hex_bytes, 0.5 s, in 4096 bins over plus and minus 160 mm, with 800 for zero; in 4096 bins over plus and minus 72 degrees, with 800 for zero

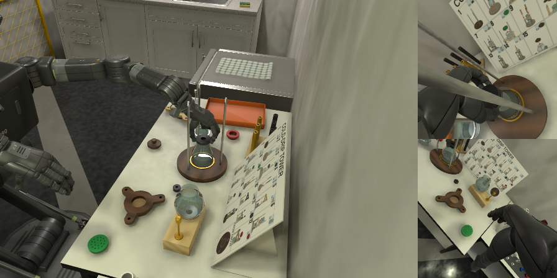R -376 551 513, 0 100 0, 99 0 10, 96, tips 15 -12 123, 21 106 124, 4 106 125, -13 107 122, -28 104 102. L 7 672 875, 2 100 3, -100 2 3, 48, tips 16 -15 125, 24 -78 126, 3 -77 126, -10 -40 67, -21 -39 59. Base. Camera 803, 3 61 79, 100 -4 0

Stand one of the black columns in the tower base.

80080080080080080000080080080080080080080080080080080080080080080080080080080080080050B7E88E27F87F47667FC80B78180A800800800800800800800800800
